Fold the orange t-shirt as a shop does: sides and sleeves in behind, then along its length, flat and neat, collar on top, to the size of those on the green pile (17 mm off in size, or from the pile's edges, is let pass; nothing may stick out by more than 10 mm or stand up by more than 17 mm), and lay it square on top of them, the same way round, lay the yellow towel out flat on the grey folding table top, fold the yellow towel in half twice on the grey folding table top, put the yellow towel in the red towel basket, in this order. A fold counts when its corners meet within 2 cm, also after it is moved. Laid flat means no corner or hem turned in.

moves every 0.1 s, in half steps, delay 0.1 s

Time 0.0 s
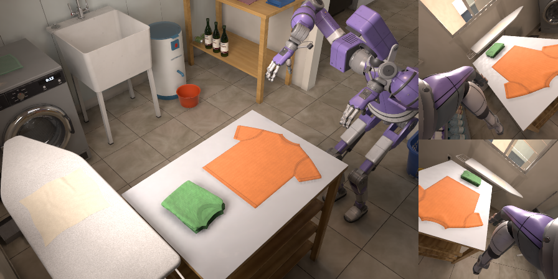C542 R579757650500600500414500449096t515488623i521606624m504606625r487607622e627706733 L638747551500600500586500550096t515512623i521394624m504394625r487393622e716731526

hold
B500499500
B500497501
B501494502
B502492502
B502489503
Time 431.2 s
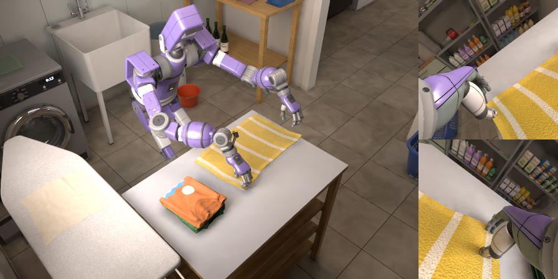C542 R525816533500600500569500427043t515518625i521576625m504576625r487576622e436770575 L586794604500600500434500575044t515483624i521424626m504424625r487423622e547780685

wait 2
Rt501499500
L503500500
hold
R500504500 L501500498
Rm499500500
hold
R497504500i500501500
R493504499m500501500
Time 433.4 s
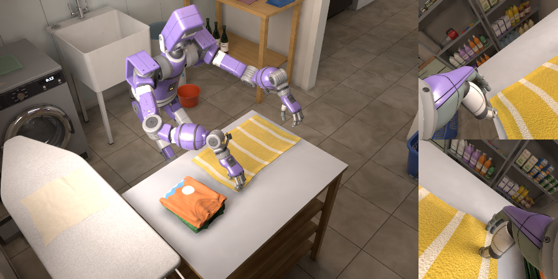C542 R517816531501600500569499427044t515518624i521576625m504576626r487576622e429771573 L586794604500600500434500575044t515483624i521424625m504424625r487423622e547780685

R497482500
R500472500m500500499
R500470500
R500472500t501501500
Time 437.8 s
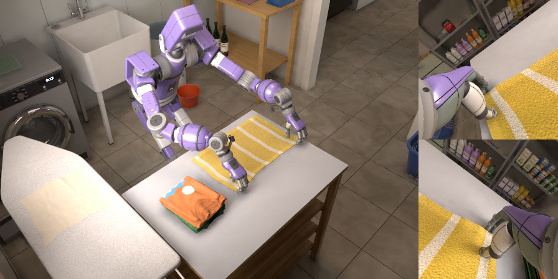C542 R520816527500600500569500427044t515518624i521577625m504577626r487576622e434770574 L593816599499600500432500573044t515483624i521424625m504424625r487423622e543785681

Ri500495500 Li500505500m500504500r500505500
Rt500505500i500495500m500495500r500494500 Lt501495500i500505500m500504500r500505500
Rt500505500i500495500m500495500r500494500 Lt501495500i500505500m500504500r500505500
Ri500495500m500495500r500494500 Li500505500m500504500r500505500
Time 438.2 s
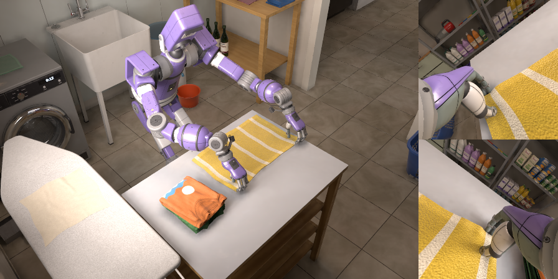C542 R520816527500600500569500427035t515521624i521571625m504571625r487570622e434770574 L593816599499600500432499573036t515479624i521429625m504428625r487429622e543785681

Rt500505500i500495500m500495500r500494500 Lt500495500i500505500m500504500r500505500
Rt500506500i500495500m500495500r500494500 Lt500495500i500506500m500504501r500505500
Rt500506500i500495500m500495500r500494500 Lt500494500i500506500m500504501r500505500
Rt500507500i500495500m500495500r500494500 Lt500494500i500506500m500505500r500505500
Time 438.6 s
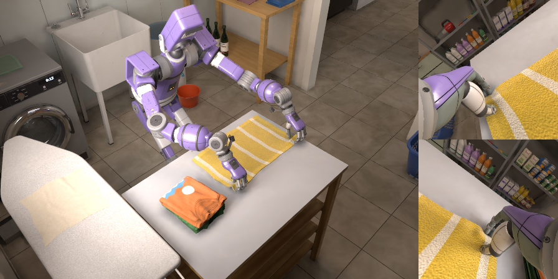C542 R520816528500600500569500427026t515524625i521565625m504564625r487562622e434770574 L593816599499600500432499573026t515476625i521436626m504433625r487435622e543785681

Rt500507500i500495500m500495500r500494500 Lt500493500i500506500m500506500r500505500
Rt500508499i500495500m500494500r500494500 Lt500493500i500506500m500506500r500505500
Rt500508499i500494500m500494500r500494499 Lt500493500i500506500m500506500r500505500
Rt500508500i500494500m500494500r500494499 Lt500492499i500507499m500506499r500505500
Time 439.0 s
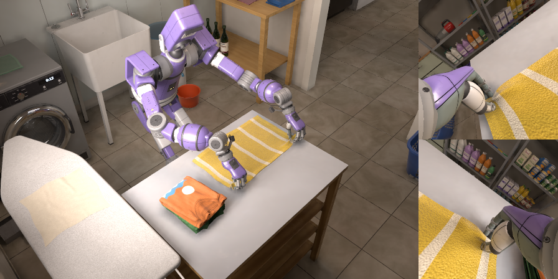C542 R520816528500600500569500427014t515529625i521559626m504558626r487554622e434770574 L593816599499600500432499573013t515470625i521443626m504440626r487442622e543785681

Rt500502499i500493499m500494499r500495500 Lt500491499i500507499m500506499r500506500
Rt500502499i500492499m500493499 Lt500496499i500507499m500506500r500506500
Ri500496499m500493499 Li500507498m500506500r500506500
Rt501511497i499494497m501497498 Lm500507499
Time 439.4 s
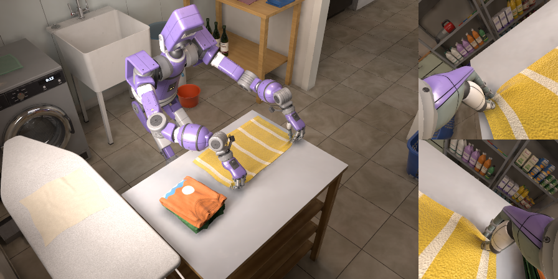C542 R520816527501600500569500427009t515530625i522555627m504553626r487548622e434770574 L593816599499600500432500573006t515467626i521448626m504445626r487449622e543785681

Rt502525492i498487494m501495496 Lt501493498i500503499m500503498
Rt504537485i498482491m501491494 Lt502479494i499509497m501505497
Rt505539483i499481490m501489494 Lt503466487i498516493m501509495
Lt505459481i497521490m501512494
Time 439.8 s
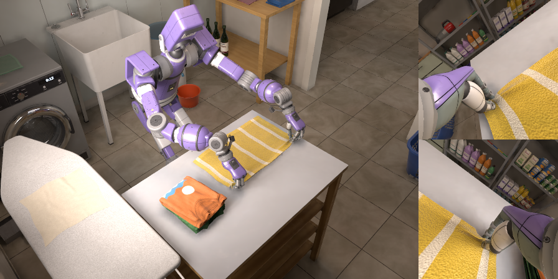C542 R520816527500600500569500427003t515533624i520550626m504552626r487547622e434770574 L593816598499600500432500573004t515468625i522451625m503447626r487452622e543785681

Ri498478489m501487493
Rt504536482 Li498522489
Rm501486493 Lt504462481
Ri498477489 Lm503511494
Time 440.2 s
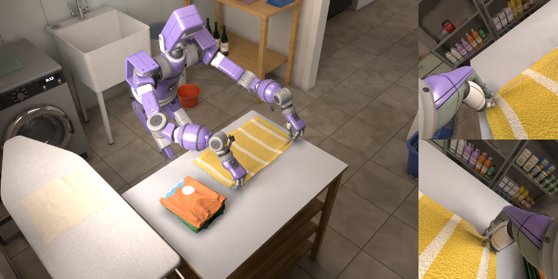C542 R520816528500600500569500427002t515536624i521553626m502552626r487547622e434770574 L593816599499600500432500573000t516465625i521450625m502449626r487453622e543785681

Lt504462481
hold
Ri498476489m503486493
Rt505536482
hold
Rt505537482m503486493
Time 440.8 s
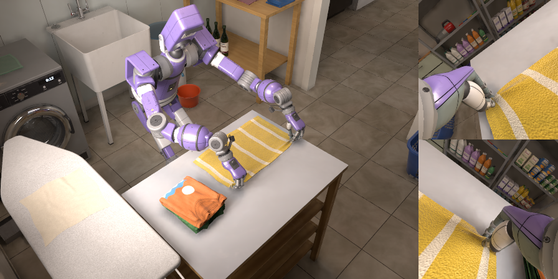C542 R520816527501600500569500427002t515535625i521552626m502552626r487547622e434770574 L593816599499600500432500573000t516464625i521450626m502449626r487453622e543785681

hold
Rt505538482
Ri498476488m504486493
hold
hold
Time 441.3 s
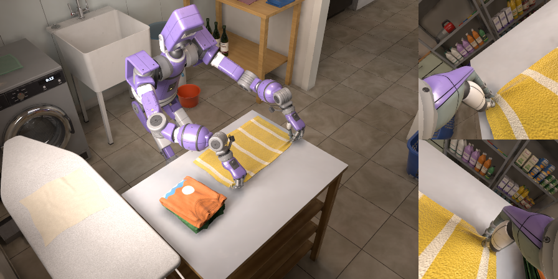C542 R520816527501600500569500427001t515536625i521552626m502552627r487547622e434770574 L593816599499600500432500573000t516464625i521450626m502449626r487453622e543785681

hold
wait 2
R500500500 L502502501
R500494500 L502496501
R498490499 L499490502
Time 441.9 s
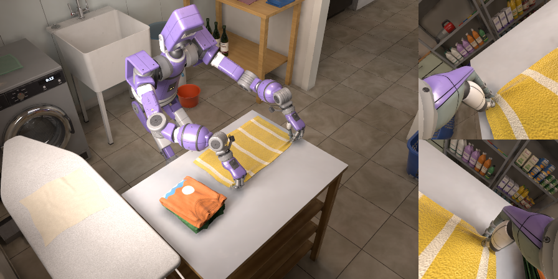C542 R520816527500600500569500427001t516536625i521552626m504553627r487547622e434770574 L593816599499600500432500573000t516464625i521450626m502449626r487453622e543785681

R497486500 L499486502m503511494
R499486502 L499484502
R499486502 L499486502
R499486502 L499486502
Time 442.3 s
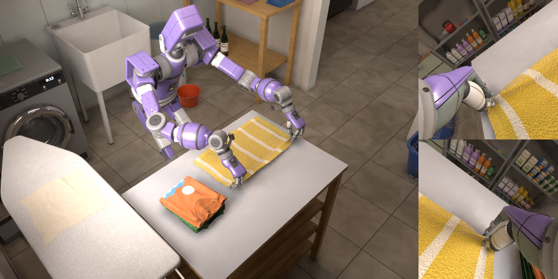C542 R520814528500600500569500427001t516536625i521552626m504553627r487547622e433769574 L592813599499600500432500573000t516464625i521450626m504450625r487453622e543784681

R497486500 L500486500
L500492500
hold
hold
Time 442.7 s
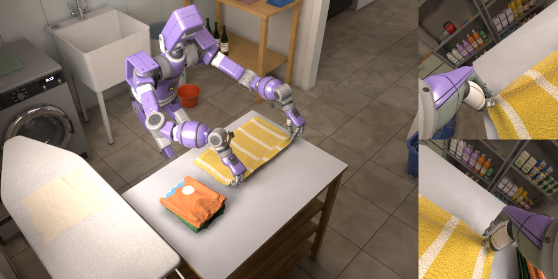C542 R519811528500600500569500427001t516536625i521552626m504553627r487547622e433768573 L592811599499600500432500573000t516464625i521450626m504450625r487453622e544783681

hold
R500500500
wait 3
R499498502 L499498502498500499500
R492488506497500497500 L491486508497500495500
R484476513492500494500 L485476516494500492500
R479470516491500492500 L481470520491500492500
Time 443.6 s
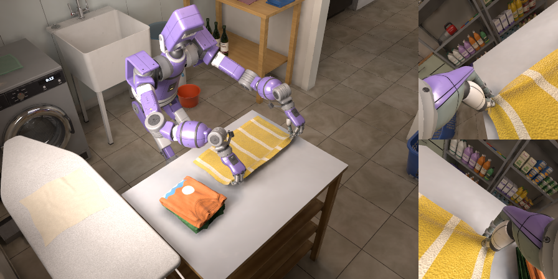C542 R519810528501600499569499427001t516536625i521552626m504553627r487547622e431768573 L591810600501600499432502573000t516464625i521450626m504450625r487453622e544784683

R478470518492500491500 L479472519491500492500
R479472516492500491500 L480472518492500491500e508510535
R479472516491500492500 L480472518491500492500
R478478521489500491500 L479478522491500492500
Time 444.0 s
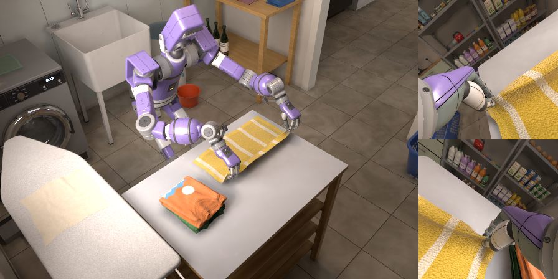C542 R515803532508599492568489428001t516536625i521553626m504553628r487547622e421769571 L587803603508599492432511572000t516464625i521450626m504450626r487453622e545788690

R475484524489500488500 L477484525489500488500
R473486524487500487500e450502498 L473486527487500487500
R473486524487500487500 L473484527486500489500
R474486525487500487500 L474486525488500490500
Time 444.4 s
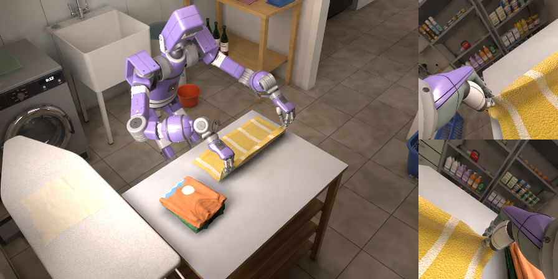C542 R510799536516597483567477429001t516537625i521553626m504553628r487547622e411770570 L582799608516597483433523571000t516464625i521450626m504450626r487453622e545792699

R474488525489500488500 L474488525489500488500
R473494527486500489500 L473496527486500486500
R472502528485500487500 L473502530486500486500
R469506529486500486500 L472506528486500486500
